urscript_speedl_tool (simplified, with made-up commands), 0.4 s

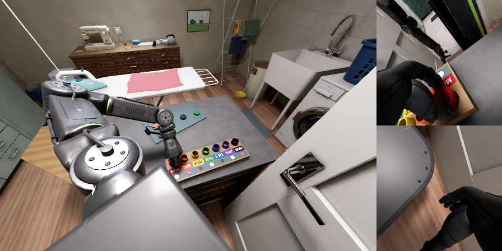R 168 1007 -281, -31 87 -39, 67 48 57, 81, tips 13 -10 103, 18 89 104, 3 90 105, -11 90 102, -24 88 86. L -73 524 277, 0 100 0, -40 0 92, 34, tips 13 -17 104, 20 -62 105, 5 -64 105, -9 -36 47, -18 -35 43. Base. Head 48 47. Camera 1362, 0 73 68, 100 0 0

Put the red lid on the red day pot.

right: speedl(in_tool([0.000, 0.000, 0.000, 0.00, 0.00, 0.00]), a=5)
right: rq_move(0)
right: set_thumb([0.000, 0.000, 0.000])
right: set_index([0.000, 0.000, 0.000])
right: set_middle([0.000, 0.000, 0.000])
right: set_ring([0.000, 0.000, 0.000])
right: set_little([0.000, 0.000, 0.000])
left: speedl(in_tool([0.000, 0.000, 0.002, 0.00, 0.00, 0.00]), a=5)
left: rq_move(141)
left: set_thumb([-0.004, 0.048, 0.012])
left: set_index([0.003, -0.028, 0.006])
left: set_middle([0.000, -0.028, 0.006])
left: set_ring([0.000, 0.000, 0.000])
left: set_little([0.000, 0.000, 0.000])
set_base([0.000, 0.000, 0.000])
set_head([0.00, 0.00])
